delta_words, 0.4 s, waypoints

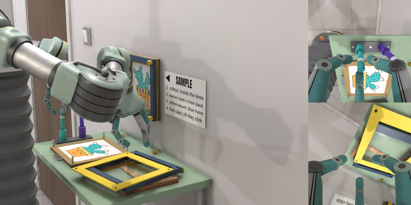R -46 388 1219, 27 95 15, -50 0 87, 58, tips 0 -37 146, 32 19 147, -32 19 147. L -364 419 1681, 0 100 0, 50 0 87, 34, tips 0 25 147, 21 -12 147, -21 -12 147. Base. Camera 545, 0 23 97, 100 1 0

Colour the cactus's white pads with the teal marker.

R right 0t500499500i500500500m500500500 L right 2 down 58 tipaway 0 open 1t500500500i500500500m500500500 B500500500
